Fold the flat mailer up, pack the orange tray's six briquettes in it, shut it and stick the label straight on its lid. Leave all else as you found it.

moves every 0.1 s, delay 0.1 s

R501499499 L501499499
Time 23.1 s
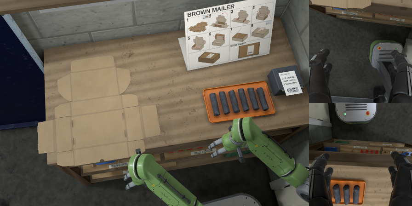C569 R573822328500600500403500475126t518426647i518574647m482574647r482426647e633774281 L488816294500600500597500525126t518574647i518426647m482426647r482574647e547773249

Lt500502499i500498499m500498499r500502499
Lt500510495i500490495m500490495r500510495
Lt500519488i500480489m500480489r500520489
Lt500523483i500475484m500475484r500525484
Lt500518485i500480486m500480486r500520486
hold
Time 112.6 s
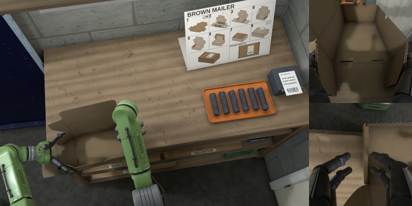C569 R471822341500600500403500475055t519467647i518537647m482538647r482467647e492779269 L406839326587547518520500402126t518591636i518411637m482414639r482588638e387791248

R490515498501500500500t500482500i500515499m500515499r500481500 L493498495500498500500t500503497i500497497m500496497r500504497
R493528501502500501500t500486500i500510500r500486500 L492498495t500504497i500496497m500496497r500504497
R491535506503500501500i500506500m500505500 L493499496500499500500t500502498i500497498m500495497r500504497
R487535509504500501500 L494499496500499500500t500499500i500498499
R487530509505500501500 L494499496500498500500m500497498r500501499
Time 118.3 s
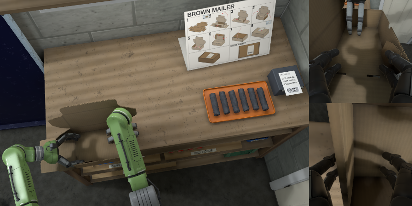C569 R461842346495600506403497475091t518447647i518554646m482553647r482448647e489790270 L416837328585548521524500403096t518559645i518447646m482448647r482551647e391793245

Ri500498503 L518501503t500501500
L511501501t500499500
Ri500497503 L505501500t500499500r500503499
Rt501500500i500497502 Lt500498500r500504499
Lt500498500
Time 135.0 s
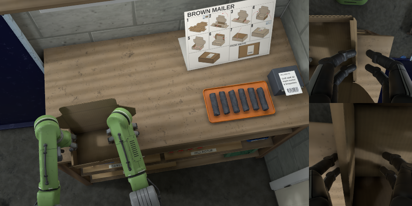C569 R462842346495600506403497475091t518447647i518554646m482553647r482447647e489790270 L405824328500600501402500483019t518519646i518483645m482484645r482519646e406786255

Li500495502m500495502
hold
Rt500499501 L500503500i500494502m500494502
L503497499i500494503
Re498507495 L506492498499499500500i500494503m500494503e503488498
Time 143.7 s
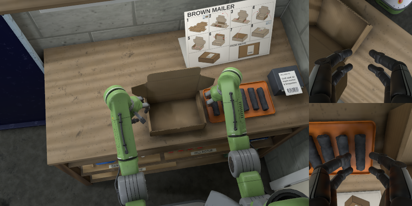C569 R566829383498600508401499484036t518474647i518526647m482526647r482474647e578786304 L479810361526595516434530431034t518525647i518475647m482475647r482526646e479775279

L481492499495472480500e484501497
L482492501494473479500e484499499
L482493502493474479500e484500501
L483493502492475478500
L483493502492475478500
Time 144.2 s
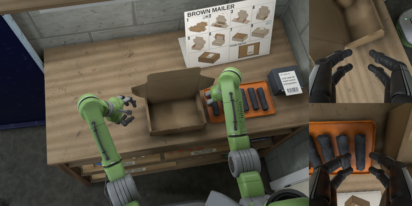C569 R566829383498600508401499484036t518474647i518526647m482526647r482474647e578785304 L469805361549582528494535407034t518525647i518475647m482475647r482526646e469776277

L483493502493474478500
L483493503493474479500
Re500499501 L484494502492475479500e491507494
L485494502492476479500e492509493
L487495501494479482500
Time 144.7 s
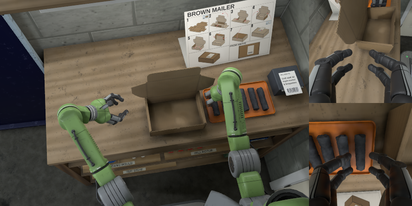C569 R566829383498600508401500484036t518474647i518526647m482526647r482474647e578785304 L461801363561567542542517411034t518525647i518475647m482475647r482526646e465776274

L491495501496484487500
L496497500498492493500
hold
hold
hold
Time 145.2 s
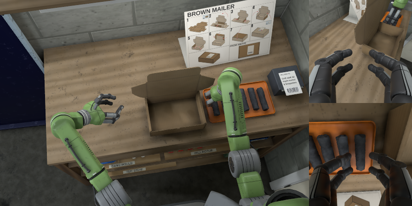C569 R566829383498600508401500484036t518474647i518526647m482526647r482474647e578785304 L457800364563558552563500423034t518525647i518475647m482475647r482526646e463778271

hold
R500511498
R499522498
R499527498
R499524499 L500500499500499500500
R500515498
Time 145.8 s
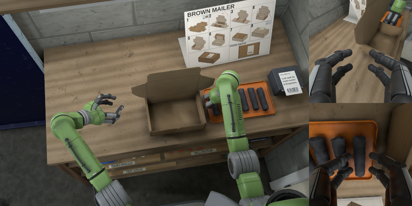C569 R566837383498600508401500484036t518474647i518526647m482526647r482474647e578788303 L457800364563558552563500423034t518525647i518475647m482475647r482526646e464778271

R500506498
L501498499
hold
hold
Rt500503500i500498500m500497500r500503500
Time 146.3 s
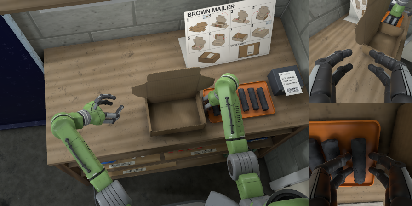C569 R566841383498600508401499484035t518474647i518525646m482526647r482474647e578790302 L457800364563558552564500423034t518525647i518475647m482475647r482526646e464778271

Rt500505500i500495500m500495500r500505500
Rt500505500m500495500r500505500
R501499499t500505500i500495500m500495500r500505500
Rt500505500i500495500m500495500r500505500
Rt500506500i500498500m500495500r500506500
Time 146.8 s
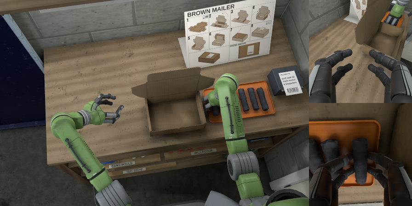C569 R565841383498600508401500484026t518479647i518521647m482521647r482479647e578790302 L457800365563558552564500423034t518525647i518475647m482475647r482526646e464778271

Rt500503499i500496499m500495499r500505499
Rt500508496i500488495m500488495r500512495
Rt500513495i500479492m500480492r500519492
Rt500514494i500479491m500479491r500520491
R500497499i500480492
R500486499e499499503 Le499499501
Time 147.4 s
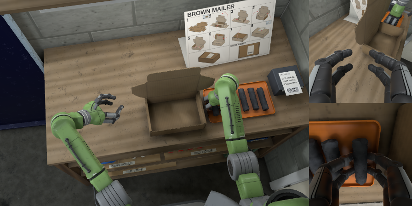C569 R566841383498600508401500484022t518481646i518519646m482519646r482482647e578790302 L457800365563558552564500423034t518525647i518475647m482475647r482526646e464778271

R500472499
R499456499
R495449497
R486457492
R476472488
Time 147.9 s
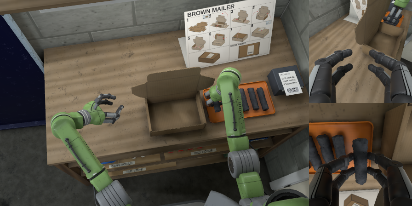C569 R565825383498600509401500484022t518482646i518519646m482519646r482482646e577784303 L457800365563558552564500423034t518525647i518475647m482475647r482526646e464777271

R460486485499500502500
R445493485499500504500
R436497486499499506500
R432498487499499507500
R431498488499499508500
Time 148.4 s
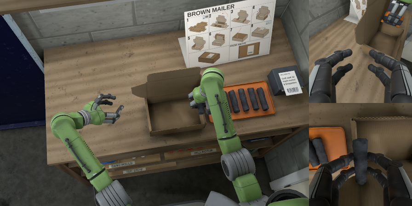C569 R542818376494599508402495483022t518482646i518519646m482519646r482482646e570779301 L457800364563558552564500423034t518525647i518475647m482475647r482526646e464778271

R432499488498500508500
R439502488499500508500
R448507490499499508500
R464521493499499508500
R479533496499499507500
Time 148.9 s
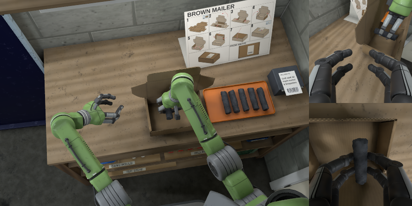C569 R506819370481598505403482482022t518482646i518519646m482519646r482482646e557778302 L457800364563558552564500423034t518525647i518475647m482475647r482526646e464778271

R491540498500500506500
R498538499500500505500
R501533499
R502525499
R501514500501500501500
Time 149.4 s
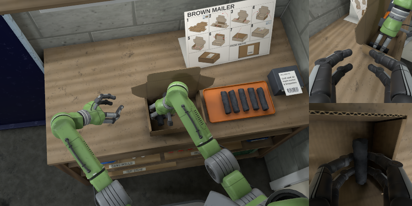C569 R502837369474596503405475482022t518482646i518519646m482519646r482482646e558785301 L457800365563558552564500423034t518525647i518475647m482475647r482526646e464778271

hold
hold
R502499499
hold
hold
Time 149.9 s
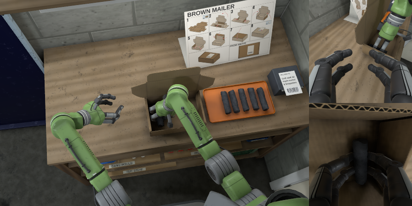C569 R502840369473596504405474482022t518482646i518519646m482519646r482482646e558787300 L457800364563558552564500423034t518525647i518475647m482475647r482526646e464778271

R502499499
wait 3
R501498499t500506498i500490497m500490497r500510497
R501496499t500499500i500499500m500499500r500501500
R502486500501500499500i500501500m500501500r500499500
R503474500501500497500t500499500i500502500m500502500r500499500
R504460500501500495500t500499500i500502500m500502500r500499500
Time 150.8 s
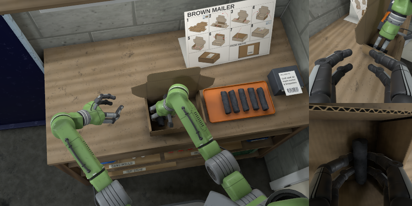C569 R503838369474596504405475482025t518480647i518520647m482521647r482480647e559786300 L457800365563558552564500423034t518525647i518475647m482475647r482526646e464778271

R507452500501501494500t500498500i500502500m500502500r500498500
R515456502501501494500t500495500i500504500m500504500r500494500
R526468503500501494500r500495500
R542483506500500494500
R555493508500500494500
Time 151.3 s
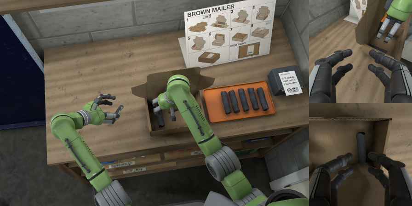C569 R508819370483598507403484483033t518475647i518524647m482525647r482475647e558776302 L457800364563557552564500423034t518525647i518475647m482475647r482526646e464778271

R564499509500500494500
R566500510501501494500
R567500511501501494500
R566502510501501493500
R566507512500500494500
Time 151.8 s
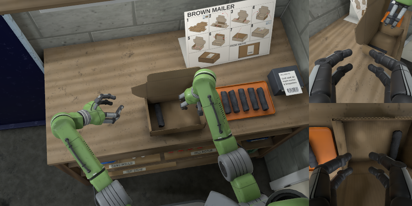C569 R539817376492599508402494483035t518474647i518526647m482526647r482474647e569777301 L457800364563558552564500423034t518525647i518475647m482475647r482526646e464777271

R564514514500500496500
R559521515
R553525515
R541521512501500499500
R529515508
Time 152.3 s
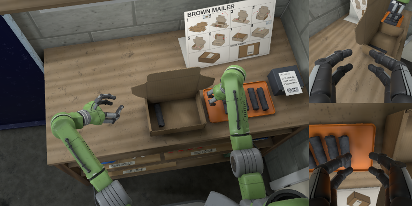C569 R570825383498600508401499484035t518474647i518526647m482526647r482474647e580781304 L457800365563558552564500423034t518525647i518475647m482475647r482526646e464778271

R515507504
hold
hold
hold
R500500499
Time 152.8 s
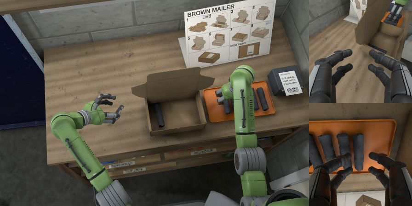C569 R578829386498600509401500484036t518474647i518526647m482526647r482474647e583783305 L457800364563558552564500423034t518525647i518475647m482475647r482526646e464778271

hold
R500500499
R499500499
hold
hold
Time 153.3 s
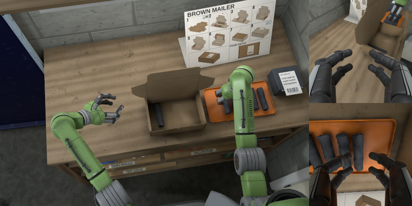C569 R578830386498600509401500484036t518474647i518526647m482526647r482474647e583784305 L457800364563558552564500423034t518525647i518475647m482475647r482526646e464778271

hold
R501510498
R501522498
R501528497
R500524498
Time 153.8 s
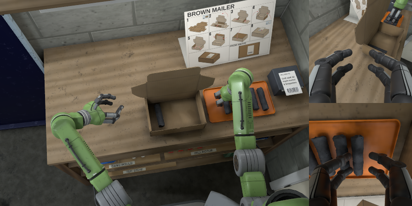C569 R578835385498600508401500484036t518474647i518526647m482526647r482474647e583786304 L457800364563558552564500423034t518525647i518475647m482475647r482526646e464778271

R501515498
R500505498
hold
hold
hold
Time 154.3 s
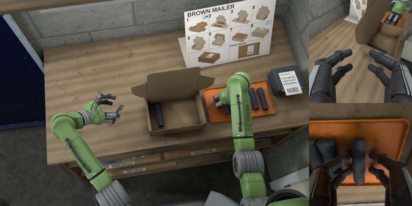C569 R578841385498600509401500484035t518474647i518526647m482526647r482474647e583789303 L457800364563558552564500423034t518525647i518475647m482475647r482526646e464778271

hold
R501499499
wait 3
Rt500505500i500495500m500494500r500506500
hold
Rt500505500i500495500
Rt500505500i500495500m500494500r500506500
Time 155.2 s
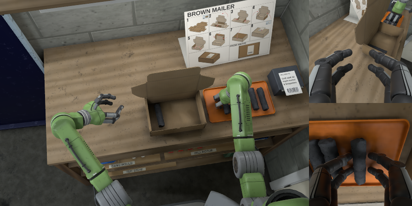C569 R578841385498600509401500484029t518478647i518523647m482522647r482478647e583789303 L457800364563558552564500423034t518525647i518475647m482475647r482526646e464778271

Rt500505500i500495500m500498500r500506500
Rt500501499i500498499m500497499r500503499
Rt500506498i500491497m500490496r500510496
Rt500511496i500483494m500482493r500517493
Rt500514495i500480492m500478491r500521491
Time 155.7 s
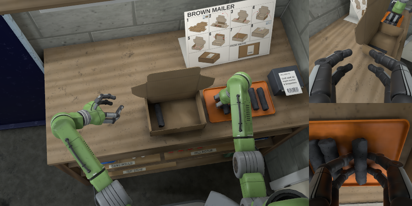C569 R578841385498600509401500484023t518480647i518520647m482520647r482481647e583789303 L457800364563558552564500423034t518525647i518475647m482475647r482526646e464778271

Ri500480492
R501492499m500480492
R501480499
R499466499
R496455498
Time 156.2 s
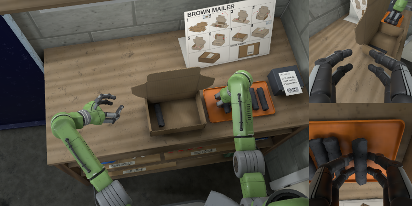C569 R578836385498600509401500484022t518481646i518519646m482519646r482481646e583788303 L457800365563558552564500423034t518525647i518475647m482475647r482526646e464778271

R488455496
R476464492
R460477488
R446487485
R437493484
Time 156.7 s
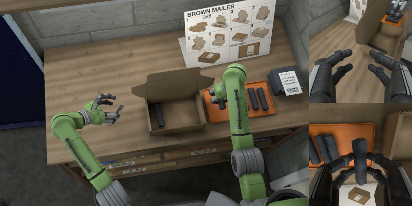C569 R566818382499600509401500484022t518481646i518519646m482519646r482481646e579778303 L457800364563558552564500423034t518525647i518475647m482475647r482526646e464778271

R433496484
R433498486
R433499487e471495502
R437500488e471495503
R443502488e473497504 Le499499501
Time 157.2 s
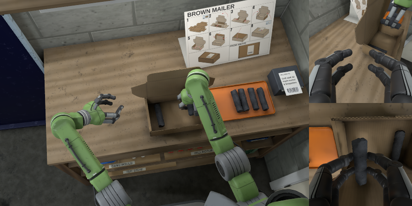C569 R531817374499600509401501484022t518481646i518519646m482519646r482481646e565775301 L457800364563558552564500423034t518525647i518475647m482475647r482526646e464778271

R456510491
R471524493500499501500
R486534496
R496538498 L502499499
R500537499
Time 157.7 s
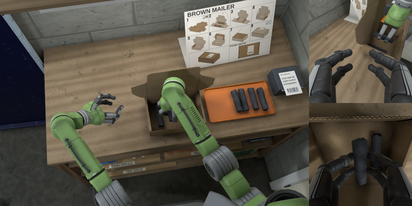C569 R513830371499600508401500483022t518481646i518519646m482519646r482481646e556779301 L457800364563558552564500423034t518525647i518475647m482475647r482526646e464777271

R501531500
R498521499
R494510498
R492503497
hold
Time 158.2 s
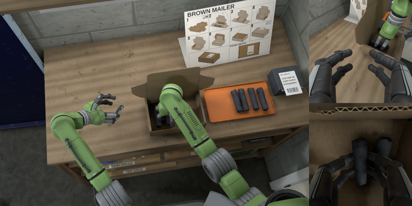C569 R511839371498600508401500483022t518481646i518519646m482519646r482481646e555783301 L457800364563558552564500423034t518525647i518475647m482475647r482526646e464777271

hold
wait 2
Rt500507498i500490497m500490497r500510497
R501498499t500499500i500499500m500499500r500501500
R502488499i500501500m500501500r500499500
R502474500t500499500i500502500m500502500r500499500
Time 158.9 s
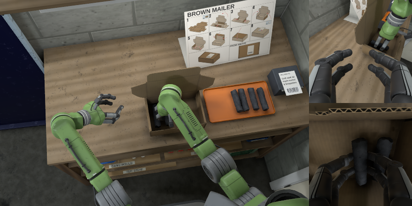C569 R511839370498600508401500483023t518480647i518519646m482520647r482481647e555783301 L457800364563558552564500423034t518525647i518475647m482475647r482526646e464777271

R504458500t500499500i500502500m500502500r500498500
R507450500t500497500i500502500m500502500r500498500
R516457501t500495500i500504500m500504500r500495500
R528470504
R545485507i500503500
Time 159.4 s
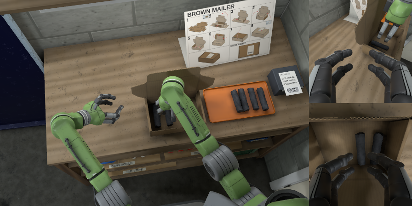C569 R513821371498600509402500483030t518476647i518523647m482523647r482477647e556775301 L457800364563557552564500423034t518525647i518475647m482475647r482526646e464777271

R558494510
R567500511
R569501511
R569503511
R567506512
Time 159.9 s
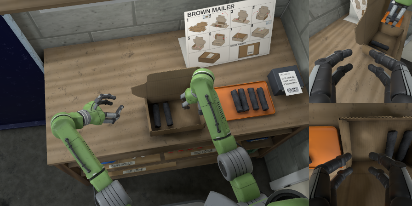C569 R545817377498600509402499483036t518474647i518526647m482526647r482474647e571776301 L457800364563558552564500423034t518525647i518475647m482475647r482526646e464777271

R566512513500499499500
R564518513500498499500
R562521513500497499500
R559519513
R547516510501498500500
